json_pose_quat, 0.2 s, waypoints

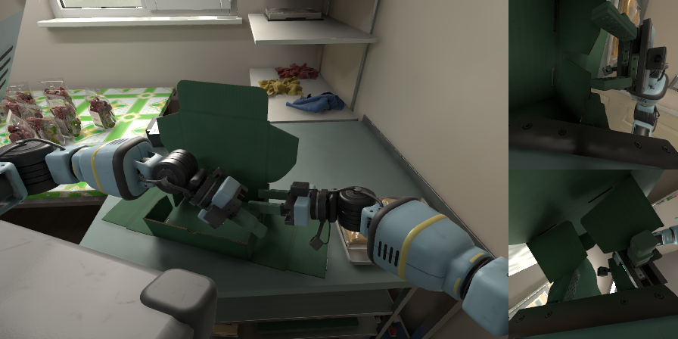R 521 -105 93, 1 99 -17, -96 6 27, 54. L 445 -129 82, -1 -83 -55, -1 -55 83, 0. Base. Camera 115 -225 503, 76 24 -61, 30 -95 -1
{"right": {"position": [0.521, -0.105, 0.093], "rotation": [0.391, -0.457, 0.614, 0.512], "gripper": 0.054}, "left": {"position": [0.445, -0.129, 0.082], "rotation": [0.473, 0.881, -0.006, -0.001], "gripper": 0.000}, "base": [0.000, 0.000, 0.000]}

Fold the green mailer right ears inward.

{"right": {"position": [0.521, -0.105, 0.082], "rotation": [0.413, -0.495, 0.589, 0.487], "gripper": 0.055}, "left": {"position": [0.447, -0.129, 0.079], "rotation": [0.471, 0.882, -0.005, -0.001]}}
